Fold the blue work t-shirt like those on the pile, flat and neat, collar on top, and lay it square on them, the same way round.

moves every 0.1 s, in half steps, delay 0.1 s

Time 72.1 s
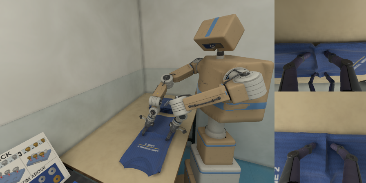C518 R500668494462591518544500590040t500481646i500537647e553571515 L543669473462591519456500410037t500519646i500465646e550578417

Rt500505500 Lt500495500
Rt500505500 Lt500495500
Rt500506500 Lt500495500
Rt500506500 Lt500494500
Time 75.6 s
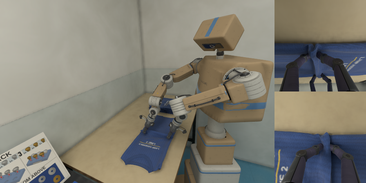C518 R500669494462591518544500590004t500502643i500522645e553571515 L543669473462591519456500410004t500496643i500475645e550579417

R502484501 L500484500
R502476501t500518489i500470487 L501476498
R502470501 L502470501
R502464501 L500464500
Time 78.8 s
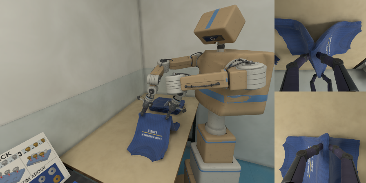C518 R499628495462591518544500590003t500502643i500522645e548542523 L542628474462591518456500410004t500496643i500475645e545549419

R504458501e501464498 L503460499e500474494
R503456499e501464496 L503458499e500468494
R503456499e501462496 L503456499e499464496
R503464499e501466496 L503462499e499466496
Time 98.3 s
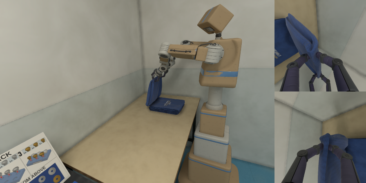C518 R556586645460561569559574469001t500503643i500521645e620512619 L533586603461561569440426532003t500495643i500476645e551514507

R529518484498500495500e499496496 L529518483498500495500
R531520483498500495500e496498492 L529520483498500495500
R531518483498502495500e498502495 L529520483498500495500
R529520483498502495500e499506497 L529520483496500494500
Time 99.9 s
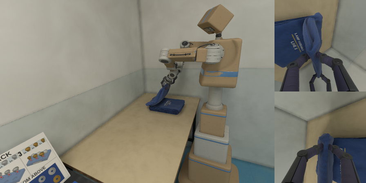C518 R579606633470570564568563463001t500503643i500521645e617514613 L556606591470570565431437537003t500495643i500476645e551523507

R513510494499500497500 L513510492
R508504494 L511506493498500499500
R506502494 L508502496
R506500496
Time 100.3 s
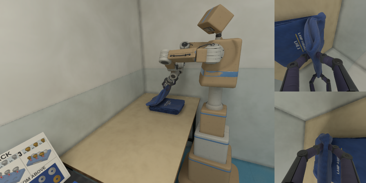C518 R581608632471571564569562463001t500503643i500521645e617516613 L558609590471571564431438537003t500495643i500476645e551525508

L503498497
hold
hold
L501496498
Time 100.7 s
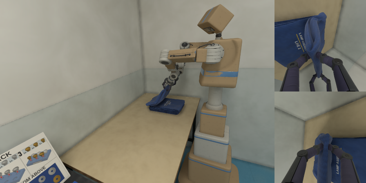C518 R581609631471571564569562463001t500503643i500521645e616516613 L559609589471571564431438537003t500495643i500476645e551525508

hold
R501496498 L500496500
hold
R501498498
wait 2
R503496499
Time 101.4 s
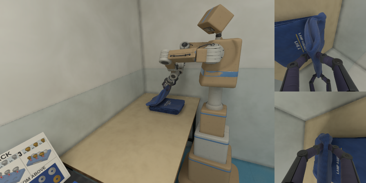C518 R581609631471571564569562463001t500503643i500521645e616516613 L558609590471571564431438537003t500495643i500476645e551525508

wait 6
R505500498 L503500497
R508502496501500498500 L506502496501500498500
R509506492499500497500 L510506495
R511510491499500497500 L511508491499500497500
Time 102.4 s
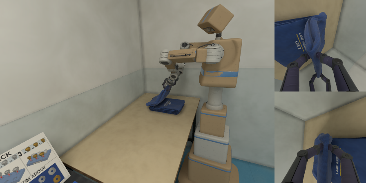C518 R582610631471572563570561462001t500503643i500521645e616517613 L559610589471572564430439537003t500495643i500476645e551526508

R515512493499500497500 L514512490
R518514491499500497500 L516516491499500497500
R520518490499500497500 L520520490497500497500
R521522488498500495500 L521522488497500497500e506512506
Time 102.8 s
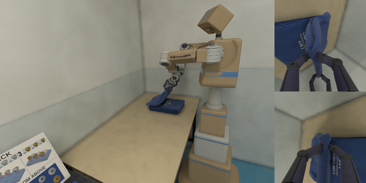C518 R585613630473573563571559462001t500503643i500521645e616519612 L562613588473573563429441538003t500495643i500476645e551528508

R524524487 L522522486498500495500e505512504
R524524487499500497500 L524524487
R524524487498500495500 L524526487499500497500
R524526487 L524524487497500497500
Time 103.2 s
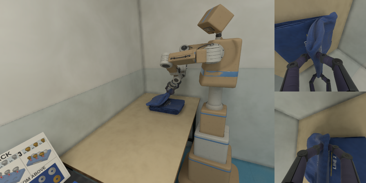C518 R589619627475574562572557461001t500503643i500521645e615523611 L567619585475574562427443539003t500495643i500476645e552531509

R524526487499500497500 L524524487498500495500
R524524487497500497500 L521526488
R522524486498500495500 L521526488499500497500
R524526487 L524526487497500497500
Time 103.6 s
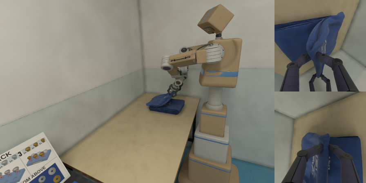C518 R594626625477576560574554460001t500503643i500521645e615528611 L571626583477576561426446539003t500495643i500476645e554536510

R523526489499500497500 L524524487498500495500
R524526487497500497500 L524526487
R522524486497500497500 L521526488499500497500
R521526488499500497500 L521526488499500497500e505534491
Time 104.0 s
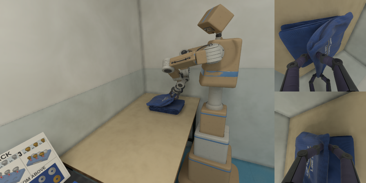C518 R599632622479578559575552459001t500503643i500521645e616534609 L576632580479578559424448540003t500495643i500476645e555541510

R524528487499500497500 L521526488499500497500e504534489
R522526486 L522526486
R521524488 L521526488
R520526490 L521526488e508528494
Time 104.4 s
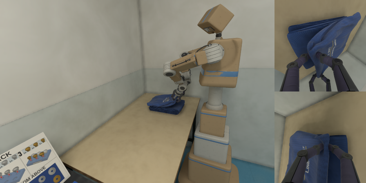C518 R604639619480578559576550459001t500503643i500521645e616541607 L581639578480578559424450541003t500495643i500476645e558548509

R516522491 L517522489e505530487
R516520491 L514520490e504526489
R514516490 L513516492
R511512493 L511512493
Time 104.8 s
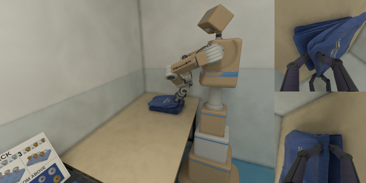C518 R606644618480578559576550459001t500503643i500521645e617545606 L583644576480578559424450541003t500495643i500476645e559553507

R508508494 L508510496
R508506496 L505506498e501512492
L505502498
L503498497
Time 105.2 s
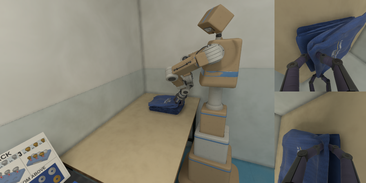C518 R608646617480578559576550459001t500503643i500521645e617548605 L585646576480578559424450541003t500495643i500476645e560556507

hold
hold
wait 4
R503498497501500498500 L503498499
R506500496 L505500498499500497500
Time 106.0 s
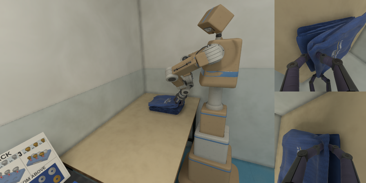C518 R608646617480578559576550459001t500503643i500521645e618548605 L585646575480578559424450541003t500495643i500476645e560556506

R508502496 L508502494
R508504494499500497500 L508504494
R511504493 L509504492499500497500
R511504493499500497500 L511504493
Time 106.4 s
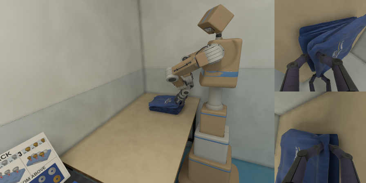C518 R609648616481579558577549459001t500503643i500521645e618549604 L586647575481579558423451541003t500495643i500476645e560557506

R511504493499500497500 L511506491499500497500
R511504491 L511506491499500497500
R513504492499500497500 L511504491499500497500
R513502492 L513502492499500497500
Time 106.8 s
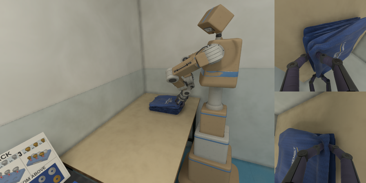C518 R611649615482580558578547458001t500504643i500521645e618550604 L588649573482580557422453541003t500495643i500476646e560558506

R511502491499500497500 L511502493
R509502492 L510502495
R508502494 L508500494499500497500
R508500496498500499500 L506500496
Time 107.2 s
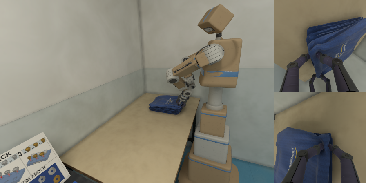C518 R613650614484580557578546458001t500503643i500521645e618551603 L590650572483580557422454542003t500495643i500475646e561559506

hold
L503498497
hold
hold
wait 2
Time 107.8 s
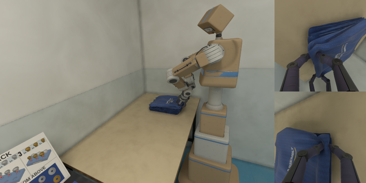C518 R613650614484581557578545458001t500503643i500521645e619551604 L591650572484581557421455542003t500495643i500475646e561560505

L503498499
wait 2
L503498499
hold
Rt500512492i500474489 Lt500490493i500527489
Rt500489501i500492497 Lt500513502i500510497
Rt500464504i500515501 Lt500538505i500488501
Rt500459504i500524502 Lt500542504i500479501
Rt500466501i500527502 Lt500534501i500475502
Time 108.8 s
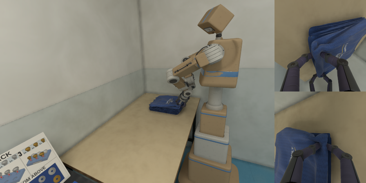C518 R614650614484581556579545458024t500483646i500523645e619551604 L591650572484581557421455542026t500517647i500475646e561560505

Rt500480499i500515501 Lt500520498i500486500
Ri500506500
hold
Rt500499500 Lt500501500
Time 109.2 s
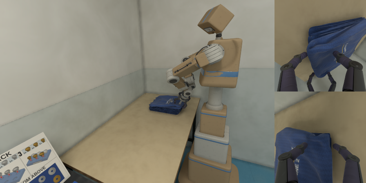C518 R613650614484581556579545458072t500455646i500544647e619551604 L591650572484581557421455542073t500545646i500456646e561560505

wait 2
R503496499
L501496498
R501494498
R501494498 L503494499
R501494498499500497500 L503494499499500497500
hold
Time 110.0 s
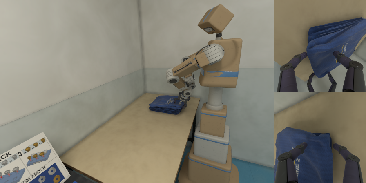C518 R613650614484581556579545458072t500455646i500544647e618551604 L591650572484581557421455542073t500545646i500456646e561560505

R503496499499500496500 L501496498499500497500
R505496498498500495500 L503494499498500495500
R503494497497500497500e497486503
R501494498497500497500 L501494498497500497500
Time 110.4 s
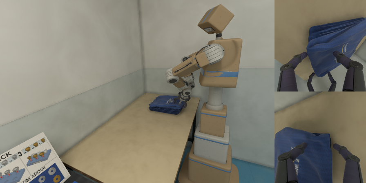C518 R614649613486582555580542457072t500455646i500544647e618550605 L591649572486582555420458542073t500545646i500455646e560559505

R503494499498500495500 L503496497498502495500
R503494499 L503496499
R501494498499500496500 L503494499499500497500
R503492499498500495500 L501492498497500497500
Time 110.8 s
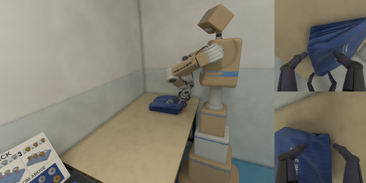C518 R614649613489583554581539456072t500455646i500544647e618548605 L591649572489583554419461544073t500545646i500455646e560558504

R503492497 L501492498498500495500
R503492497499500497500 L503492499498500495500
R504492499498500495500 L503492497
R504488499498500495500 L503488497499500497500
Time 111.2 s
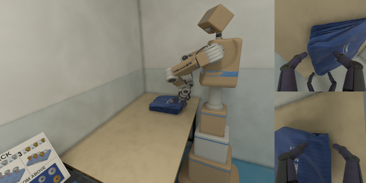C518 R614648613491584553582536456072t500455646i500544647e618546606 L592648571492585553418465544073t500545646i500455646e559557504

R503486497 L503486499498500495500
R503482497498500495500 L503482499496500494500
R503474497496500492500 L505476498496500492500
R502466501496500492500 L501466498496500494500
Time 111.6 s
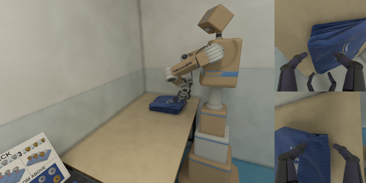C518 R615645613494586551583532455072t500455646i500544647e617543608 L592645571495586551417468545073t500545646i500455646e557556503

R499458502494500494500 L498458499494500494500
R498450506491500495500 L494450500491498495500
R495440509489498494500 L487440500487496495500
R488434515487498495500 L481432500484496499500
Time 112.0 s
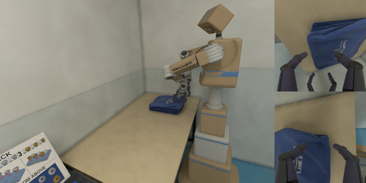C518 R614637613498588547585526454072t500455646i500544647e617535613 L591637571499588547415474546073t500545646i500455646e555551504

R483430519486498497500 L476430502481496500500e498434531
R480430523484498499500 L469430504478496501500
R476432526484496499500 L465432505476498502500
R474436527484498499500e544438545 L462436506477498500500
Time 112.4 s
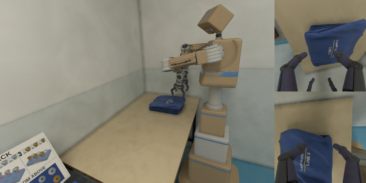C518 R610622617499593537586519453072t500455646i500544647e623519625 L585623571498594535413481546073t500545646i500455646e554538509

R472440526484498499500 L462440506478496501500
R473446523485498499500 L465446505480498502500
R479454518487498500500 L472454503484498503500e519446524
R485464514490500499500 L478464501489498502500e517450519
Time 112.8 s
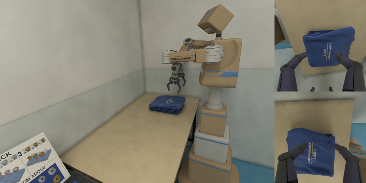C518 R604609624499597524588512453072t500455646i500544647e635506635 L576609573497598518413489547073t500545646i500455646e557522515

R490476509494500498500 L485476499492500499500e513466511
R495486502496500499500 L492484499494500498500
hold
R499494497
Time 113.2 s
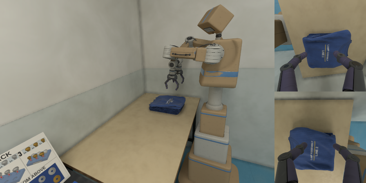C518 R602605626501598519588509453072t500455646i500544647e637504637 L573605573497599512412492547073t500545646i500455646e559518517

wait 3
L499498496
R501498496
L499498496
hold
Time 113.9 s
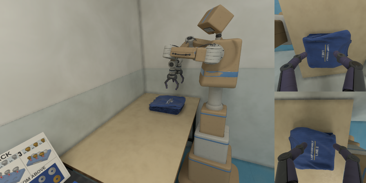C518 R601605626500598519588509453072t500455646i500544647e637504636 L573605573497599512412492547073t500545646i500455646e559518517

hold
Rt500505500i500495500 L499498496t500497500i500504500
R499496497502498501500 L499498496501502503500t500489499i500516499
R497492497502494501500t500505500 L498498495503504503500t500496500i500506500
R496490499503492499500t500505500i500495500 L494498494503506503500t500486498i500519497
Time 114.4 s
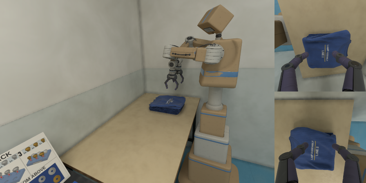C518 R601604626500598520588509454065t500459646i500541647e636504636 L573605573496599513413490548059t500539646i500463646e559518517

R494490500504492499500t500501500i500499500 L491500495502506505500t500503501i500495501
R492488499506490502500t500506499i500490499 L489500494504508506500
R489484501506486502500t500502500i500497500 L489500496506510506500
R487482500506484500500t500509499i500488498 L487500495508512509500t500503500i500495500
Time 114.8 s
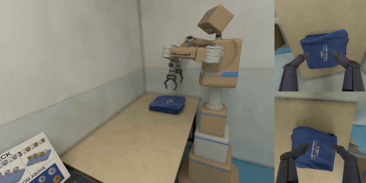C518 R599603627498597523591511461055t500464646i500535647e636503635 L570605573493599516416486553060t500539646i500463647e558517515

R487482502506482500500t500499500i500501500 L483500494507514511500
R487482502508480501500t500499500 L481500493507516511500
R484480503510478501500i500505501 L479500493509516511500
R482478502510478501500 L477500492511518512500
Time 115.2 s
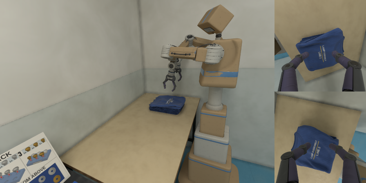C518 R595599628494596528597513478052t500465646i500534646e635500633 L565606572487596523425475561064t500541646i500460647e554517512

R480476502508476501500t500499500 L475502492511518512500
R480474504510474501500 L475502492510520514500
R477474505511472504500 L475502493512522515500
R479474505512472502500e499482491 L473502493512522515500
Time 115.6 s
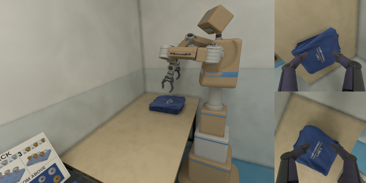C518 R591594629488594533599515495054t500464646i500535647e634497631 L560607572482593532436465569064t500541646i500460647e551517508

R477472505512472502500e499480489 L471504492512522515500
R477472507512470502500e503482492 L469504491513522517500
R477472507512470502500e505488498 L469502491513522517500
R477470507512470502500e507496504 L468502493514524515500
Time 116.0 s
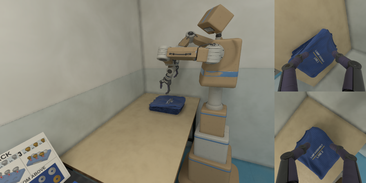C518 R585589631478590537597516518054t500464646i500535647e635493629 L553608571478587543454451574064t500541646i500460647e546518501

R477472505512470502500e509504511 L470504494514524515500
R477472507512470502500 L470504494513524517500
R477472507512468502500 L470504494513524517500
R478472507512470502500 L471502492512522515500
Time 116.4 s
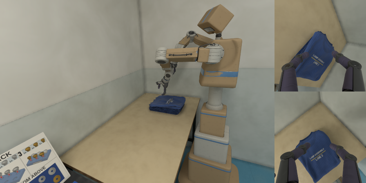C518 R579583633469587539590514541054t500464646i500535647e637492631 L546609570476580555474440576064t500541646i500460647e542521491

R478472507512470502500 L471502492512522515500
R479474505510472501500 L472502495514522515500
R480474508510474501500 L472502495514522515500e489530452
R480476508509474503500 L472502495512522515500e492532455
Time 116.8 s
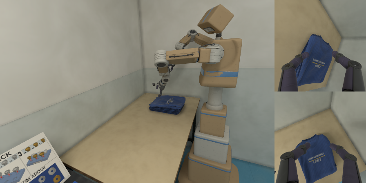C518 R573577635458583538577510563054t500464646i500535647e641489632 L539610569478571567496430572064t500541646i500460647e538526479

R483478507509474503500 L474502495510520514500e496532463
R483478507510476501500e514506515 L477502494510518514500e498534463
R485478506508478501500e511514518 L480500495511516512500e499528472
R485480506508480503500e511512517 L482502496509516511500e500520481
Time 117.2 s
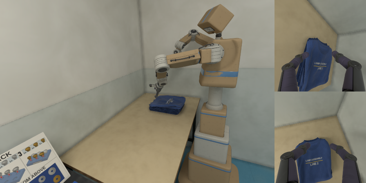C518 R569573637452580536565506576054t500464646i500535647e643489634 L534611569481564574511426567064t500541646i500460647e537531472

R488482504508482503500 L484502497507516511500e501518484
R490484505506484502500 L484502497508514509500e502520488
R490484503506486502500 L486498497508510507500e503518486
R493488502506488502500 L491498497506508506500e503518492
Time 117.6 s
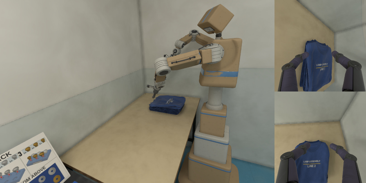C518 R565569638446577533553502584054t500464646i500535647e646489637 L529611569485558580524424560064t500541646i500460647e538536467

R495490502504490501500 L491498497504508506500e502512494
R497490501503492499500 L494500498502506505500
R498492499502494501500 L496500499501504503500
R500494500
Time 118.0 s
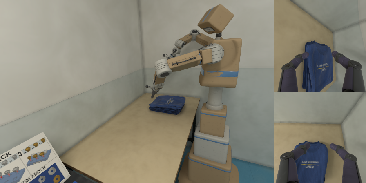C518 R564568638444577531548500588054t500464646i500535647e647489638 L527612568487556582529423557064t500541646i500460647e538537466

R502496501500498500500 L503496499502502501500
L503496499
hold
hold
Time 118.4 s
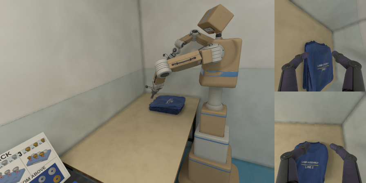C518 R564568638443577530547500588054t500464646i500535647e648489638 L527612568488555582530423556064t500541646i500460647e538538466

hold
hold
R504498499 L504496501
hold
L504496501
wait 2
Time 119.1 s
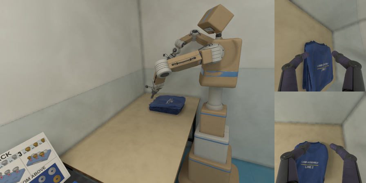C518 R564568639443577530547500588054t500464646i500535647e648489638 L527612569488555582530423556064t500541646i500460647e538538466

hold
R503504499e496518505 L503504499e503514499
R503516499e497540509 L503516499e503534492
R503530499e498558512 L503530499e503552491
R503542499e496568511 L501542498e505562491
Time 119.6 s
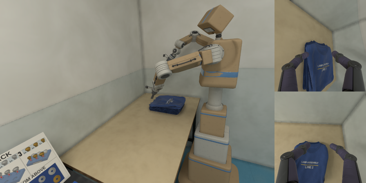C518 R564571639443577530547500588054t500464646i500535647e648497640 L528615569488555582530423556064t500541646i500460647e538544464

R503550499e494570511 L501550498e506566496
R503548499e495568509 L503548499e505564498
R503544499e496564507 L503542499e503558497
R503542499e496562507 L503542499e503556497
